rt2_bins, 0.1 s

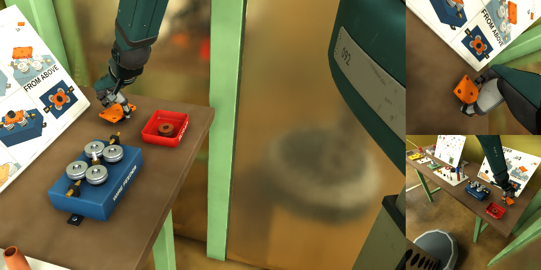R 416 -570 28, -16 -17 -97, 76 -65 0, 33, tips 15 15 125, 15 82 125, 6 44 74. Base. Camera 294 201 523, -10 -79 -61, -99 13 0

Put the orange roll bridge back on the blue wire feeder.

0 128 128 128 128 128 128 208 128 129 128 129 126 128 128 128 128 128 128 128
